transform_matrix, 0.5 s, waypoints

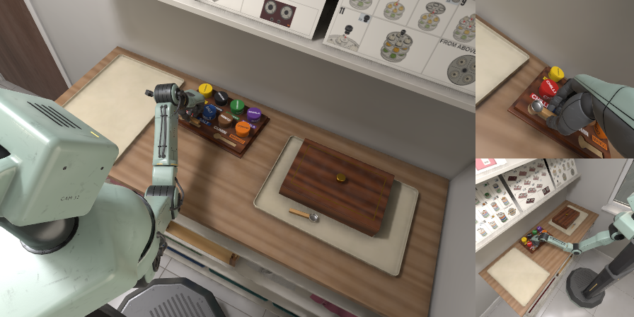R 483 556 61, 0 0 -100, 90 43 0, 9, tips 20 41 149, 31 69 150, 8 70 150, -14 51 67. Base. Camera 124 -249 1075, 34 44 -83, 84 -54 5
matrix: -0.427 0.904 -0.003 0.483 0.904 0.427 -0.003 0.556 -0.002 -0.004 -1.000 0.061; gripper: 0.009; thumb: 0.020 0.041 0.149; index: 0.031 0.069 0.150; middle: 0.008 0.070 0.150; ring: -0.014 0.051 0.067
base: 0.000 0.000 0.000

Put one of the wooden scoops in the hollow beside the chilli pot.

matrix: -0.377 0.926 -0.002 0.487 0.926 0.377 -0.003 0.557 -0.002 -0.003 -1.000 0.049; gripper: 0.000; thumb: 0.022 0.054 0.145; index: 0.029 0.061 0.148; middle: 0.008 0.065 0.147
